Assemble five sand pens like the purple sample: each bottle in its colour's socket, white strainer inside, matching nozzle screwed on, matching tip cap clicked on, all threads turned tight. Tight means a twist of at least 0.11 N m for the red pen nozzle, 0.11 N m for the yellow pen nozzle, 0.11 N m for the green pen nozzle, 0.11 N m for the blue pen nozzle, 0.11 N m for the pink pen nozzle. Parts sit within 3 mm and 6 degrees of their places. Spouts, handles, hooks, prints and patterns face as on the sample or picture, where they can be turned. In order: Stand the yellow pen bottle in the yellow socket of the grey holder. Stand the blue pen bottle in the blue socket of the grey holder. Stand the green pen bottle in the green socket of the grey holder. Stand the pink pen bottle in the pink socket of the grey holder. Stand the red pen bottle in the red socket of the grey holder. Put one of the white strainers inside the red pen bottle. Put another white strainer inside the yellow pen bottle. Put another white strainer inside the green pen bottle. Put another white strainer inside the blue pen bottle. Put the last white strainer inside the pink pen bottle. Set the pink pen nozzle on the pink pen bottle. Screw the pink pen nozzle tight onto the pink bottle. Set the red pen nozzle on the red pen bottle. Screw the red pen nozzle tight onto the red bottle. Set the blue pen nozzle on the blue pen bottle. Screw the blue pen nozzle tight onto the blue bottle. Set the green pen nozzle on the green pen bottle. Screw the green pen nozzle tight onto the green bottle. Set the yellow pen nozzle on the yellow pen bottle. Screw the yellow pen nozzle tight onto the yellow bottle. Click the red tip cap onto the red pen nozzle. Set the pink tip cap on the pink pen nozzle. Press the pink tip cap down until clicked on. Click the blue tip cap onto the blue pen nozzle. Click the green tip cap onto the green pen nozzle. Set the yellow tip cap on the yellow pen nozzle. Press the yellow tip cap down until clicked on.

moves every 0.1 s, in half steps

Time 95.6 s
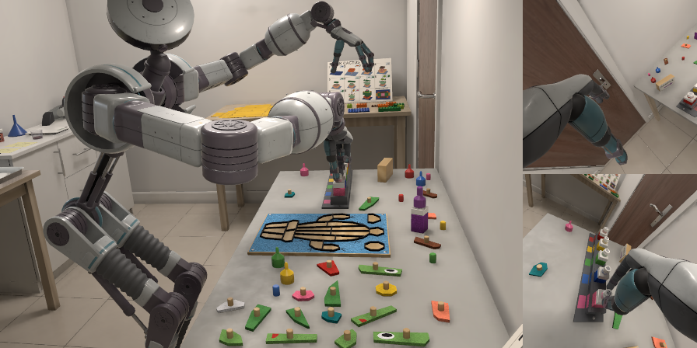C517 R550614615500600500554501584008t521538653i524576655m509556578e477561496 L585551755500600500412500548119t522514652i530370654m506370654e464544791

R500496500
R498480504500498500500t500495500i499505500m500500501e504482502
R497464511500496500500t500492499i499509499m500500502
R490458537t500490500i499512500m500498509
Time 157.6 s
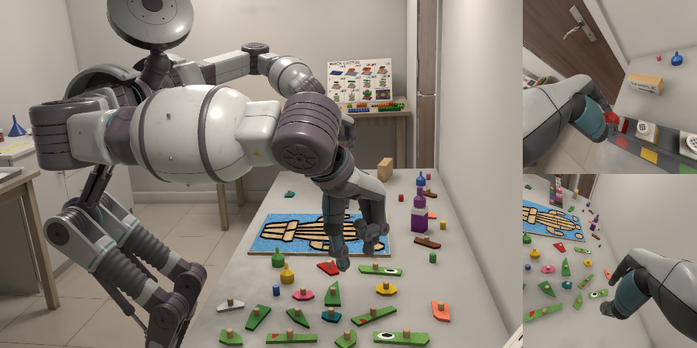C517 R528591431500600500577500563025t521526654i523589655m509554593e411539461 L563615686499600501410500457010t522464653i523421654m508446589e489535775

L500504500497582499500m500500496
L498504501497582499500m500500496
L498504501498582501500
L498502501498582501500m500500496
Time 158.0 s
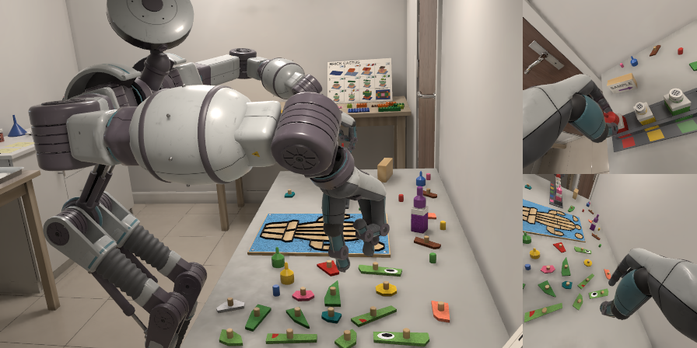C517 R528591431500600500577500563025t521526654i523589655m509554593e411539461 L563615686500600501400500505010t522463653i523421654m509446584e476539785

L500504500498582501500
L501504502496582500500m500500497
L500502500497582502500t503472490m500499498
L498502501498580501500
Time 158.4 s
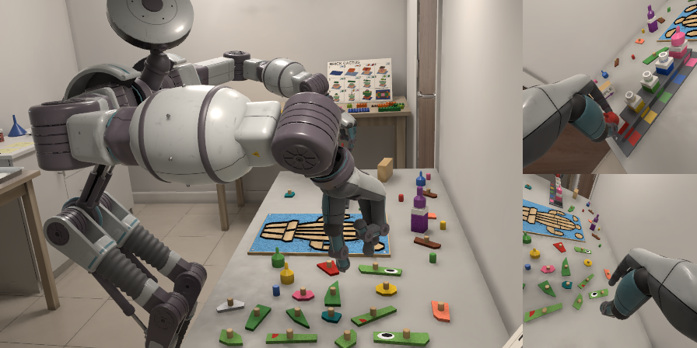C517 R528591431500600500577500563025t521526654i523589655m509554593e411539461 L563615686500600501422499563010t522463653i523421654m509446580e471541788

L500504500498580501500m500498498
L500504500498582501500
L500504500499582503500
L500502500499582503500
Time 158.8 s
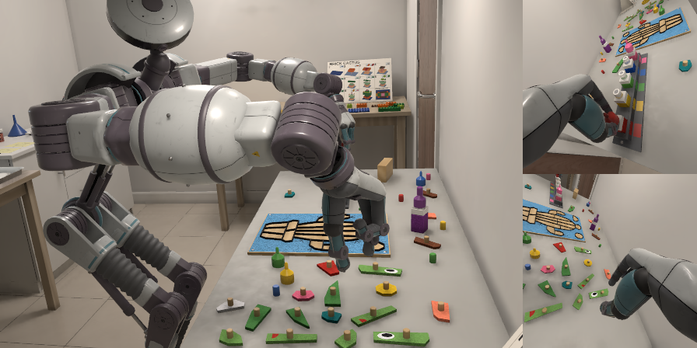C517 R528591431500600500577500563025t521526654i523589655m509554593e411539461 L564615686501600501467500594011t521463653i523421654m509444578e475542785

L500504500499582503500
L501504497501582502500
L501504497501582502500
L499502498502580503500
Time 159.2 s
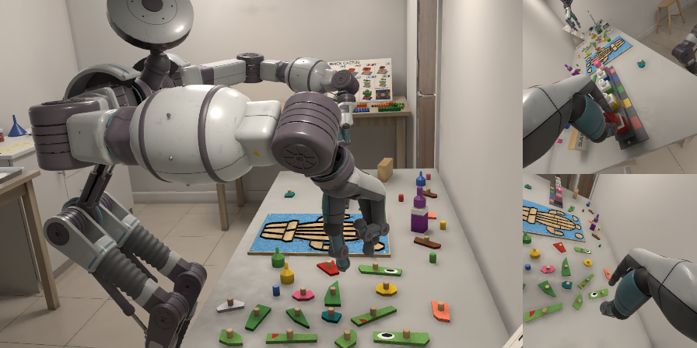C517 R528591431500600500577500563025t521526654i523589655m509554593e411539461 L564615685501600500522500597011t521463653i523421654m509444578e486544778

L499504498502568503500
L499504498503556501500
L500502500503550501500
L498502501501548502500
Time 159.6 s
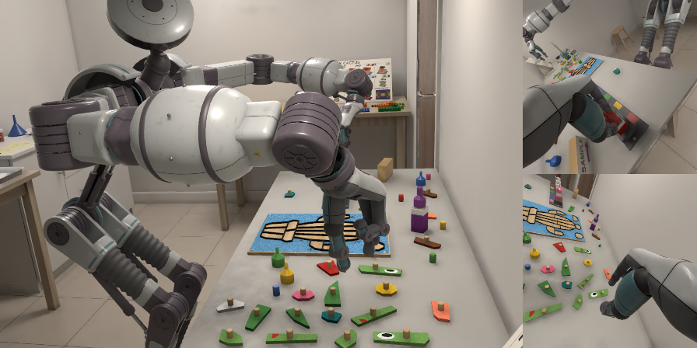C517 R528591431500600500577500563025t521526654i523589655m509554593e411539461 L564616685501600499557500582011t521463653i523421654m509444578e496545770

L499504498501546502500
L500504500503546501500
L500502500503546501500
L500502500503546501500
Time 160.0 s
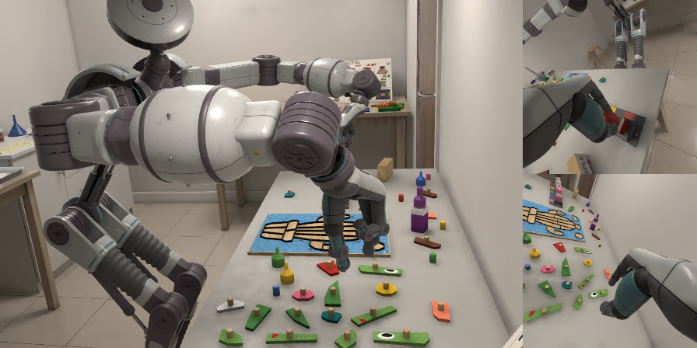C517 R528591431500600500577500563025t521526654i523589655m509554593e411539461 L563616685500600499582500557011t521463653i523421654m509444578e502546764

L500502500503546501500
L499502498503546501500
L498502501503546501500
L498504501500546500500
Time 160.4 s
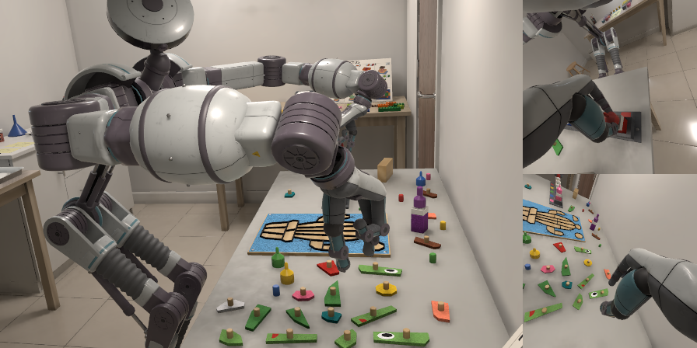C517 R528591431500600500577500563025t521526654i523589655m509554593e411539461 L563616685500600500595500532011t523463653i523421654m509444578e507547758

L498504501500546500500
L498502501503546501500
L498502501503538501500
L500500500500492500500
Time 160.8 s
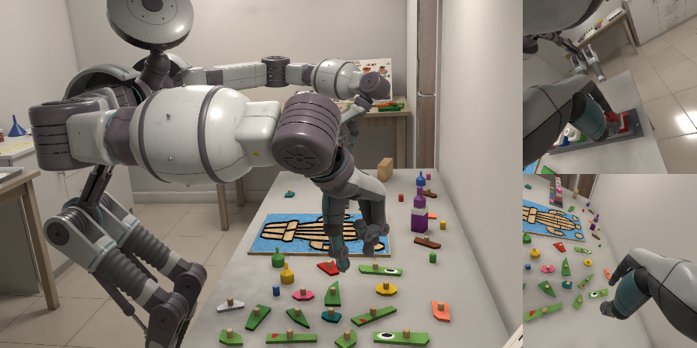C517 R528591431500600500577500563025t521526654i523589655m509554593e411539461 L563616685500600500600500499011t527463653i523421654m509444578e510547753

Lt496472490
hold
hold
L500502500500500500500
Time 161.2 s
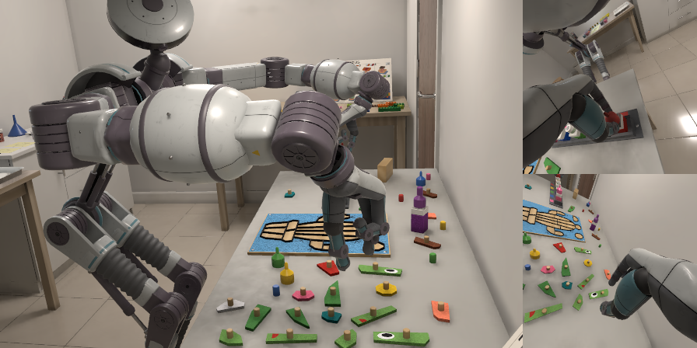C517 R528591432500600500577500563025t521526654i523589655m509554593e411539461 L563616685500600499600500509011t525463653i523421654m509444578e509548755

hold
L499502503500508500500
L498502504500514500500
L498502501500518500500t497473490i505529489
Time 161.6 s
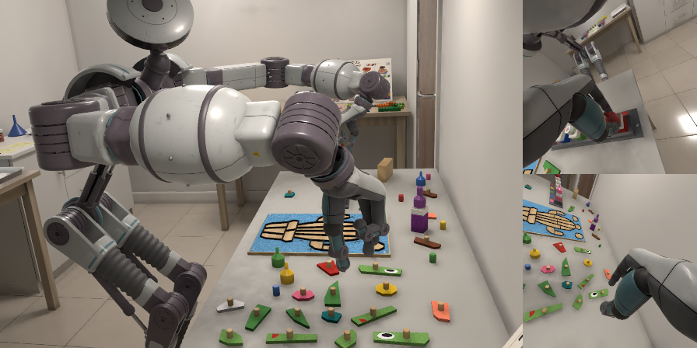C517 R528591431500600500577500563025t521526654i523589655m509554593e411539461 L563616685500600499600500505011t525463653i523421654m509444578e510548754

L498502501500516500500
L498502501500514500500
L500500500500500500500
Lt494472490
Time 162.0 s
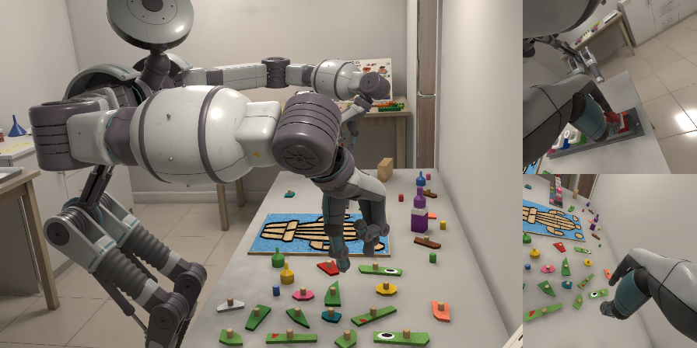C517 R528591431500600500577500563025t521526654i523589655m509554593e411539461 L563616685500600498600500498011t526463653i523421654m509444578e510548754

hold
hold
hold
Lt497474492i505528490
L499500503500504500500t497487496i503514496
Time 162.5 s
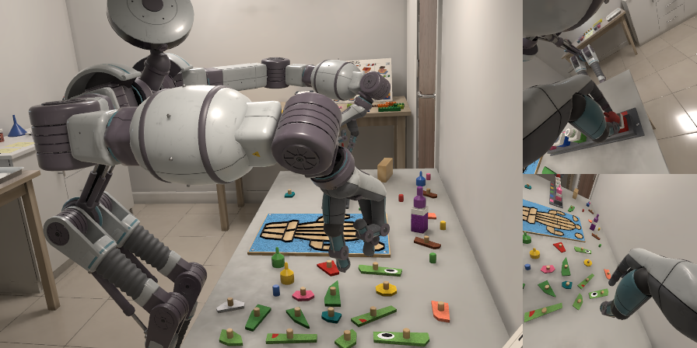C517 R528591431500600500577500563025t521526654i523589655m509554593e411539461 L563616685500600498600500501011t526464653i523421654m509444578e510548754

L498500501500506500500t499500500i499500500
Lt500501500i500499500
hold
Li500499500
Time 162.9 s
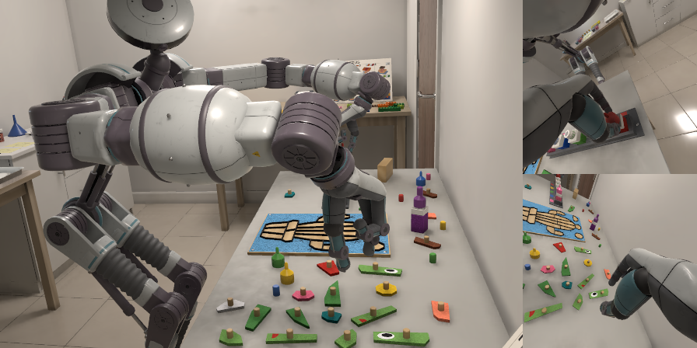C517 R528591431500600500577500563025t521526654i523589655m509554593e411539461 L563616685500600498600500499015t526466653i523418655m509444578e510548754

L500496500t500501500
L500478500500498500500t499505500i499495500m500500502
L502458499t497509500i499492500m500501507e500478500
L511446491500496500500t496507500i499493500e505460492
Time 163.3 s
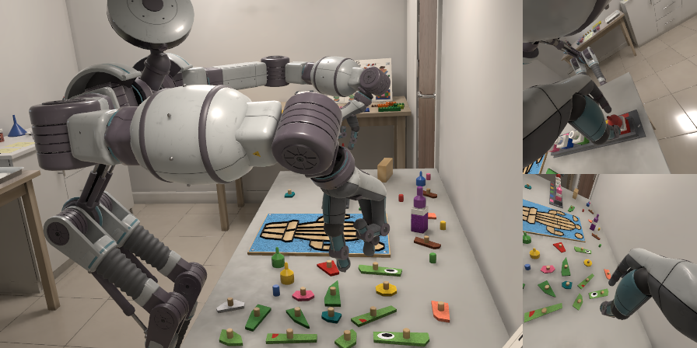C517 R528591431500600500577500563025t521526654i523589655m509554593e411539461 L564610685500600498600500499023t524472653i522412655m509445583e510547754

L525446480500492500500t497503500i500497500m500500507e516454476
L546454465500478500500t498500500m500500507e527470460
L564464451500462500500m500500503e532480450
L574480445500444500500m500500503
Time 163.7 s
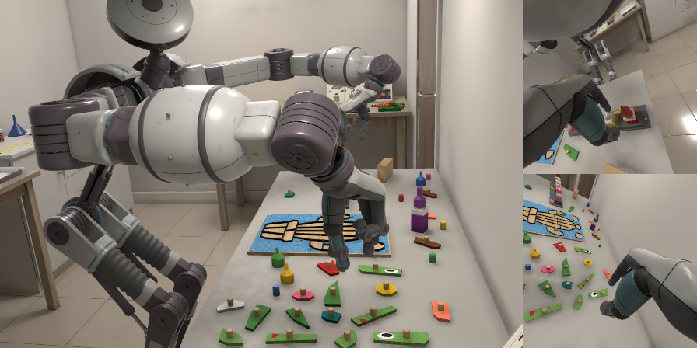C517 R528591431500600500577500563025t521526654i523589655m509554593e411539461 L573602677500600499598500518025t522473653i522410655m509445589e515540747

L578488443500434500500m500500502
L576494444500428500500m500501504
L577496441499428498500m500500502
L577498441499428498500m500500502
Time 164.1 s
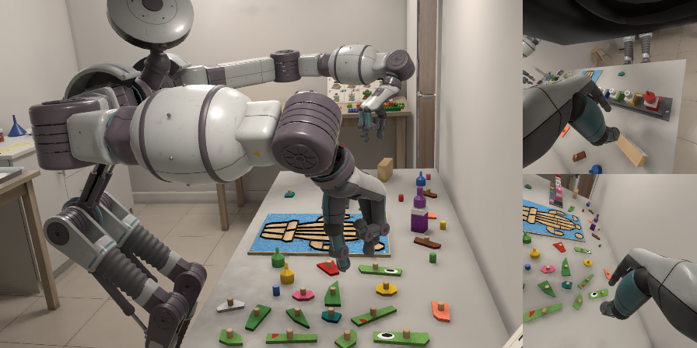C517 R528591431500600500577500563025t521526654i523589655m509554593e411539461 L589600666500600500578500562025t522473653i522410655m509445592e520541738

L577502441499428498500
L577504441499426498500e513500476
L578508443499426498500
L576514444499428498500
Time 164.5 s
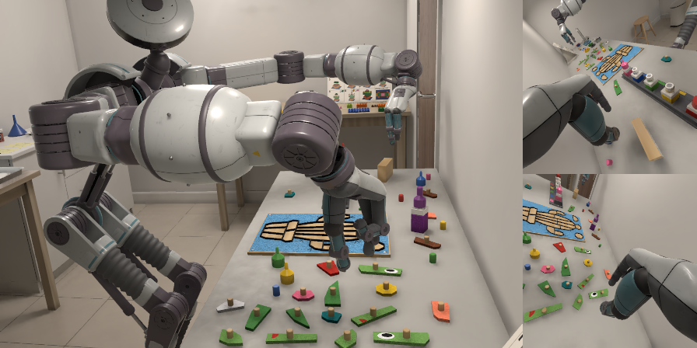C517 R528591431500600500577500563025t521526654i523589655m509554593e411538461 L604601654499600500539500592025t522473653i522410655m509445593e523542731

L572526446498428497500
L566538450500432496500e503506493
L555550459500436496500e503504498
L539562469499446498500
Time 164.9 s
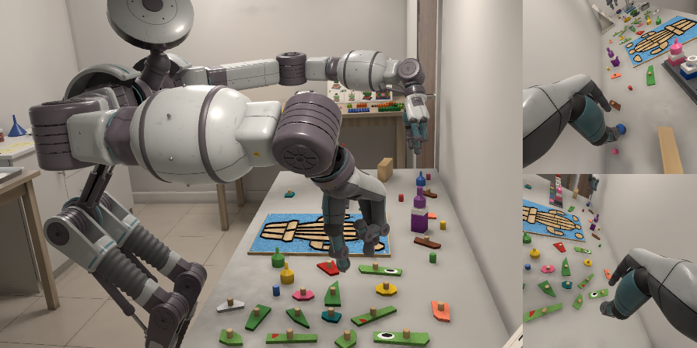C517 R528591431500600500577500563025t521526654i523589655m509554593e411539461 L617609645499600501494499600025t522473653i522410655m509445593e525543728

L529570478498458497500
L516570488498474497500
L507556496498486497500
L502532499
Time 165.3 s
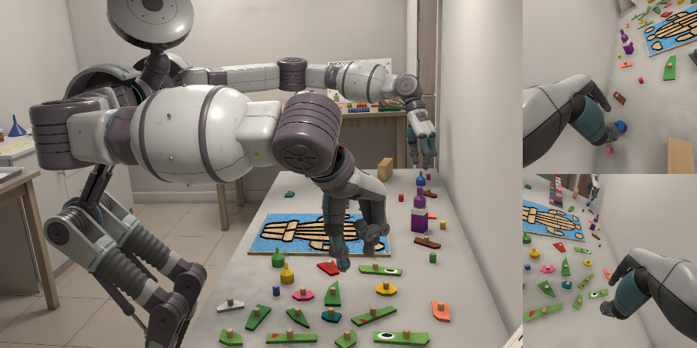C517 R528591431500600500577500563025t521526654i523589655m509554593e411539461 L620620642500600500478500598025t522473653i522410655m509445593e525548728

L498514501
L500500500
hold
hold
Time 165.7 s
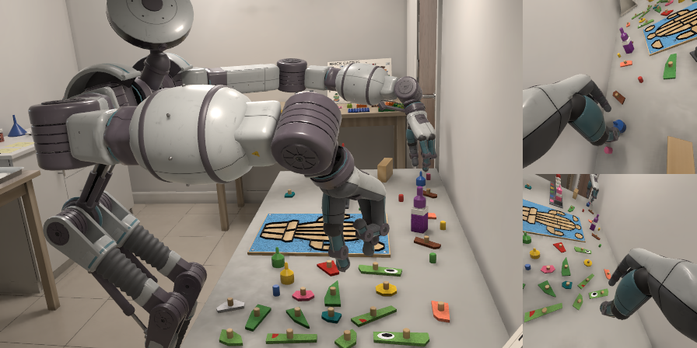C517 R528591431500600500577500563025t521526654i523589655m509554593e411539461 L620621642500600500478500597025t522473653i522410655m509445593e524549728

L504516502e502500496
L507532503
L505544504
L502544499
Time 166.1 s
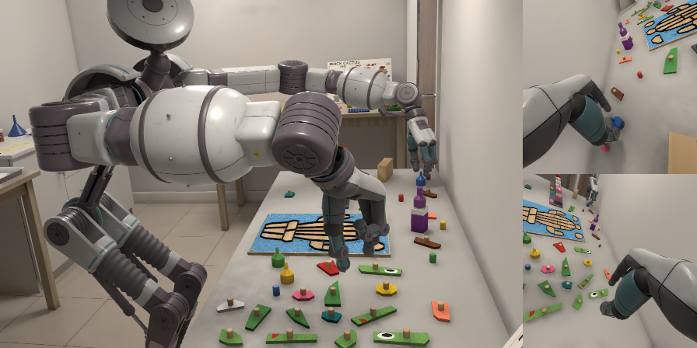C517 R528591431500600500577500563025t521526654i523589655m509554593e411539461 L621627643500600500478500597025t522473653i522410655m509445593e525551727

L500542500
L500536500
L501520502
hold
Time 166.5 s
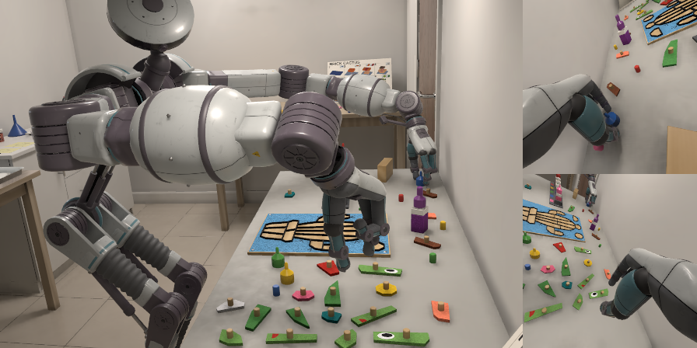C517 R528591431500600500577500563025t521526654i523589655m509554593e411539461 L621634643500600500478500598025t522473653i522410655m509445593e525555726

hold
hold
L500502500t500497500i500504500
Lt500493500i501507500
Lt500490500i501510500
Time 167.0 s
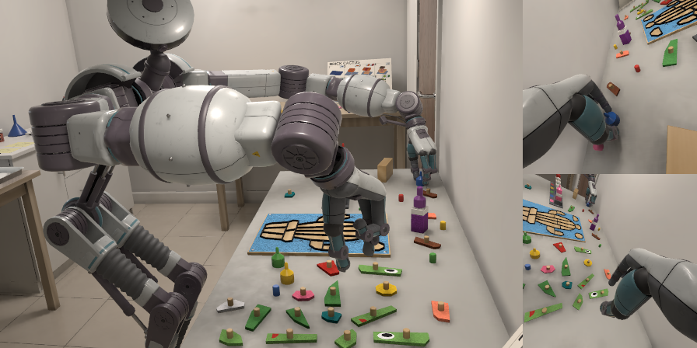C517 R528591431500600500577500563025t521526654i523589655m509554593e411539461 L621634643500600500478500597018t522469653i523415655m509445593e525556726

Lt499500500i500501500
Lt500493498i501508498m500500498
Lt502482495i503518495m500501496
Lt503471491i505529490
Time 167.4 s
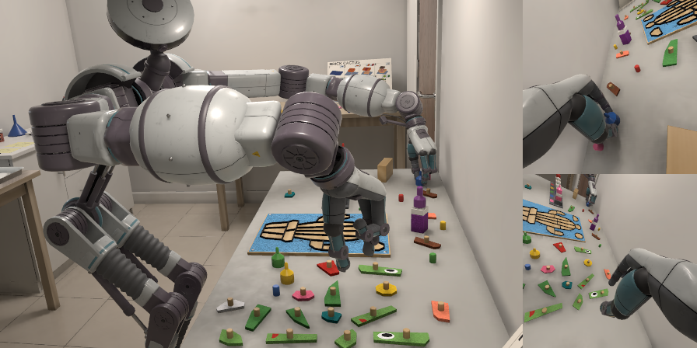C517 R528591431500600500577500563025t521526654i523589655m509554593e411539461 L621634643500600500478500597011t521465652i524421654m509446590e525556726

Lt503472491m500500496
Lt503472491i504527490m500500496
L497498499m500500496
L494480499t506472491m500500496e499482506
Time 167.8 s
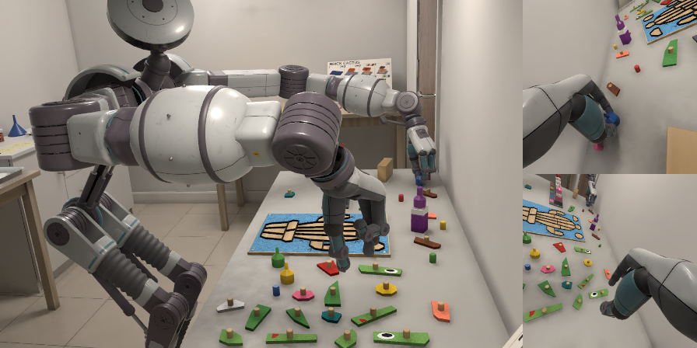C517 R528591431500600500577500563025t521526654i523589655m509554593e411539461 L620633643500600500478500597010t519464652i525422654m509446586e525556726

L487458498500498500500m500500496e496466517
L462442495500488500500
L432446493501474502500m500500496
L419452491500462500500
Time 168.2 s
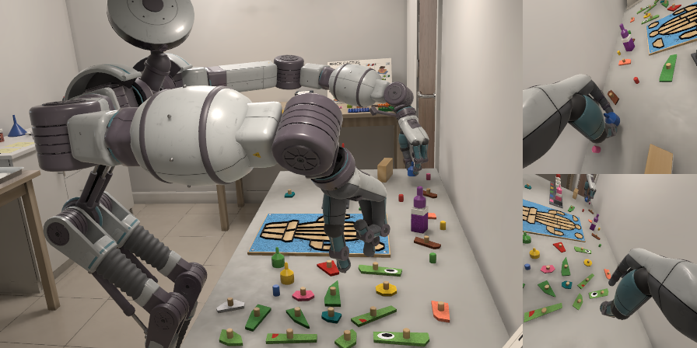C517 R528591431500600500577500563025t521526654i523589655m509554593e411539461 L612623642500600501466500594010t519464653i525422654m509446581e522547735

L418460489500456500500e463420565
L418468489498454501500t507472490m500499498e466416551
L423470489498456501500e468414536
L424476491498456501500e471432529
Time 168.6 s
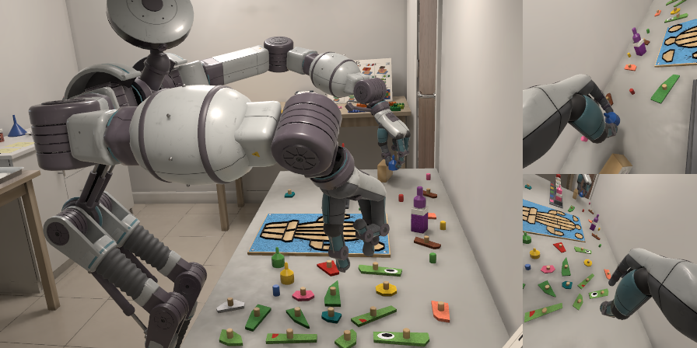C517 R528591431500600500577500563025t521526654i523589655m509554593e411539461 L596617640501600500439500580010t520464652i525421654m509445579e514530746

L424476488501456502500e476468529
L418476489501454502500e476510538
L414474490501450502500e481538538
L408470488500444500500t507472491e486528527
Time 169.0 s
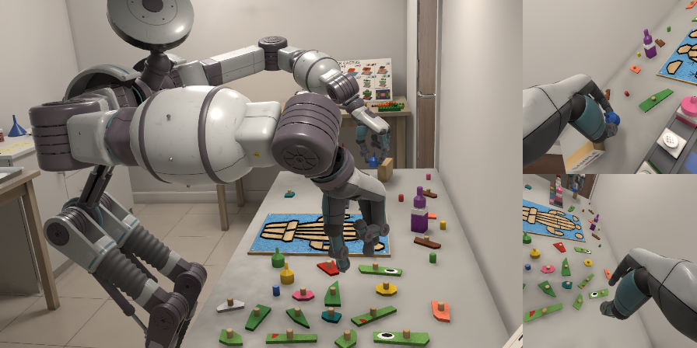C517 R528591431500600500577500563025t521526654i523589655m509554593e411539461 L579612637500600501417500556010t521464652i525421654m509445578e509529753

L397466486500438500500e498506504
L391470483500438500500e508488486
L393480483501448502500e514484477
L414494487503464501500e517484473
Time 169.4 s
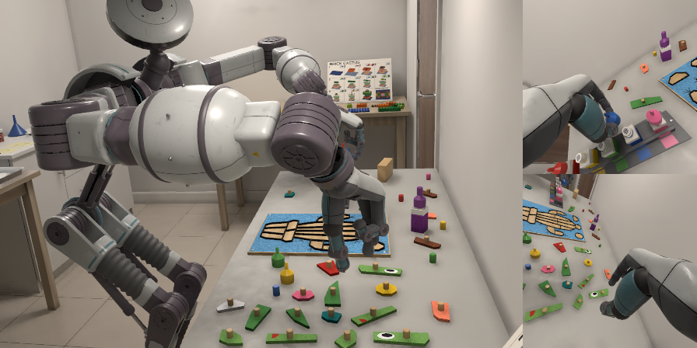C517 R528591431500600500577500563025t521526654i523589655m509554593e411539461 L558606634500600499402501520011t522464653i525421654m509445578e509529753

L444510492503482501500
L470522497
L489516497502498503500
hold
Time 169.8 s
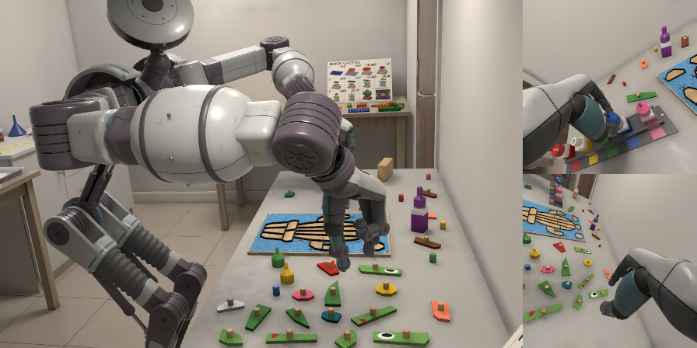C517 R528591431500600500577500563025t521526654i523589655m509554593e411539461 L552609634500600500401500515011t522464653i525421654m509445578e511529750

hold
hold
Lt507472490
L503504501
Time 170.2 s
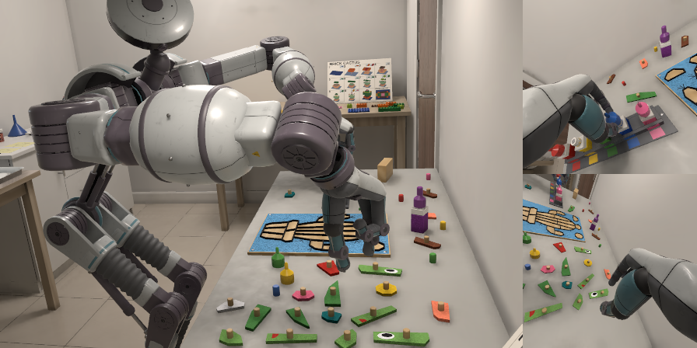C517 R528591431500600500577500563025t521526654i523589655m509554593e411539461 L552609633500600501401500515011t523464653i525421654m509445578e511529750

L504508500502500499500
L503512498503500498500
L502510499
L500510500
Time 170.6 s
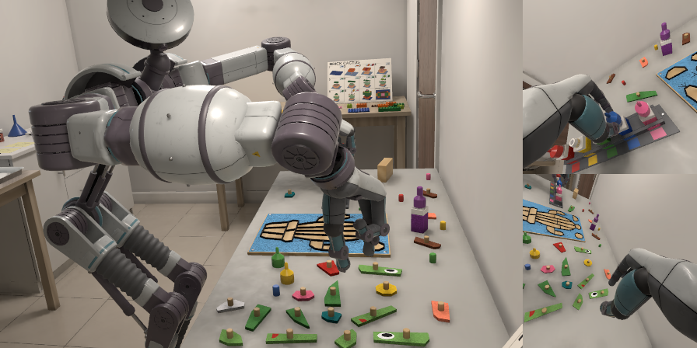C517 R528591431500600500577500563025t521526654i523589655m509554593e411539461 L553611633501600502401500515011t525464653i525421654m509445578e512530749

L500510500
L500510500
L500510500
L500510500t503472490
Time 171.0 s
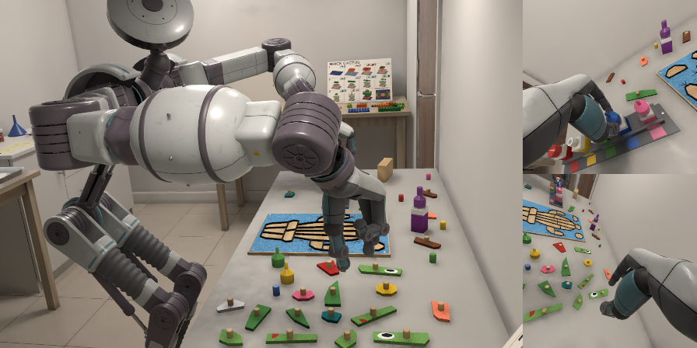C517 R528591431500600500577500563025t521526654i523589655m509554593e411539461 L553613633501600502401500515011t525464653i525421654m509445578e513531749

L500510500
L500508500
hold
L500500500
hold
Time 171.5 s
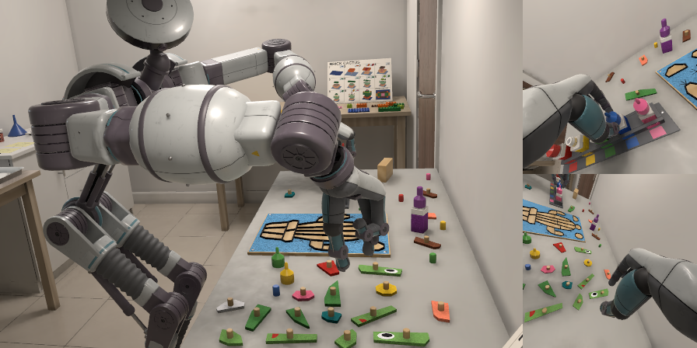C517 R528591431500600500577500563025t521526654i523589655m509554593e411539461 L553613633501600502401500515011t525464653i525421654m509445578e513532749

hold
Lt502472490
hold
hold
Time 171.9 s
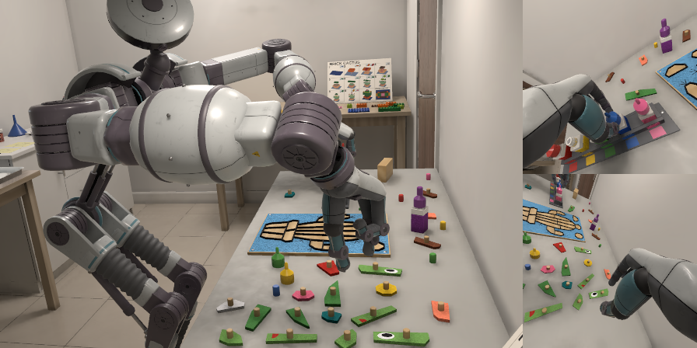C517 R528591431500600500577500563025t521526654i523589655m509554593e411539461 L553613633501600502401500515011t525464653i525421654m509445578e513532749

L501500497500518500500
L502502496500548500500
L502504499500572500500
L503502501498580501500
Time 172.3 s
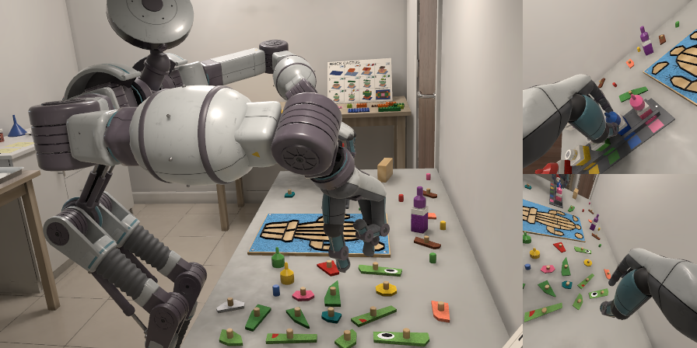C517 R528591431500600500577500563025t521526654i523589655m509554593e411539461 L553613633501600503406500535011t524464653i525421654m509445578e509533754

L502502499498582501500
L502502499498582501500
L501502497498582501500
L501502497497580502500
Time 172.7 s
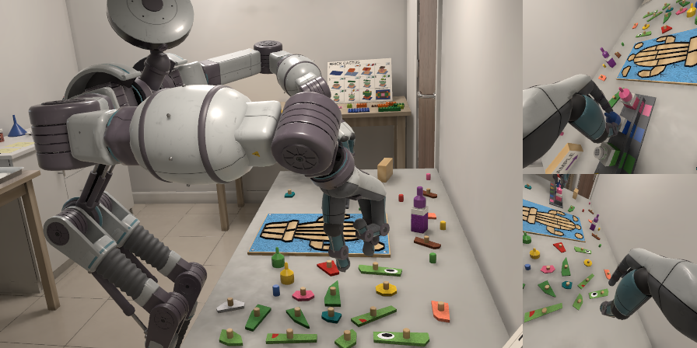C517 R528591431500600500577500563025t521526654i523589655m509554593e411539461 L553614633502600502445499583011t524464653i525421654m509445578e504533760

L501502497498580504500
L501504497498582501500
L501504497500586500500
L501502497500586500500
